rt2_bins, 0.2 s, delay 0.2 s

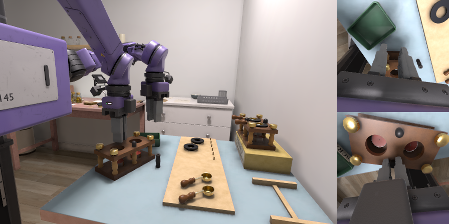R 330 83 80, 0 0 -100, -14 -99 0, 12. L 410 198 116, 0 0 -100, 80 -61 0, 25. Base. Camera 535 -414 263, -12 97 -20, 99 13 2

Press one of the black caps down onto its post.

0 128 128 128 128 128 128 255 128 128 128 128 128 128 187 128 128 128
